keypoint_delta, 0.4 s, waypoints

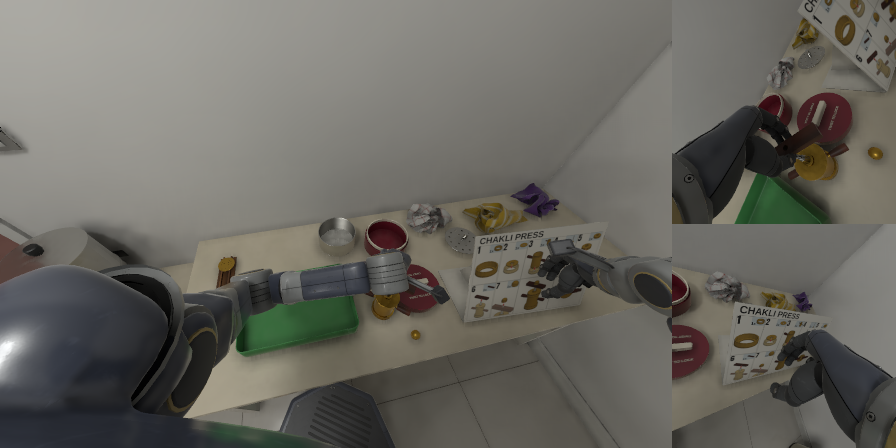R 456 449 222, -1 100 0, 53 0 85, 36, tips 15 21 124, 24 72 125, 6 72 125, -10 40 66, -21 39 59. L 160 569 292, 0 100 0, -49 0 -87, 19, tips 15 -30 125, 24 -64 125, 7 -64 125, -10 -43 56, -22 -41 51. Base. Head 20 49. Camera 761, 0 75 66, 100 0 0

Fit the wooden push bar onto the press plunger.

R499500500501500500501499500t500500500i500500500m500500500r500500500l500500500 L495507491506501514492501487t500483495i499508497m499511495r500501500l500500500 B500500500
